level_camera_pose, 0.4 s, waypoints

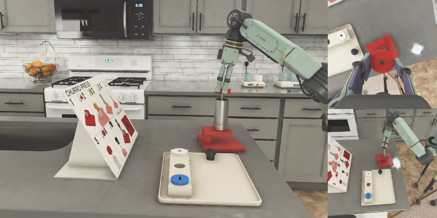R 227 168 1089, -16 98 6, 38 0 93, 58. Base. Camera 400, 0 23 97, 100 -1 0
R557542522484598506538500593058 B500500500

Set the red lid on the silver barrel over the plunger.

R557548522484598506537500593049
